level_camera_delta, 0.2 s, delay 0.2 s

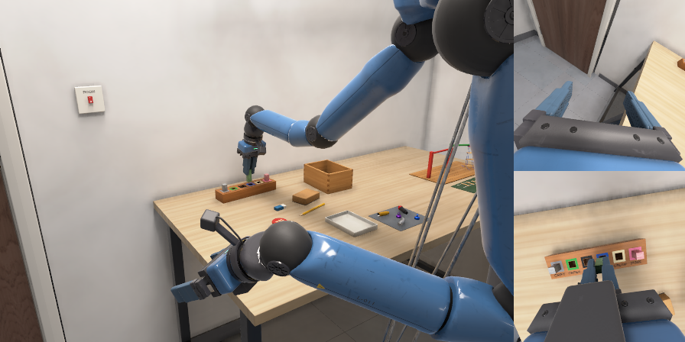R -41 436 1349, -14 96 22, 83 0 55, 14. L -112 387 582, -66 54 53, 56 -12 82, 94. Base. Camera 530, -1 31 95, 100 2 0

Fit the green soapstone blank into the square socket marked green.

R450497464511499498494 L500500500 B500500500
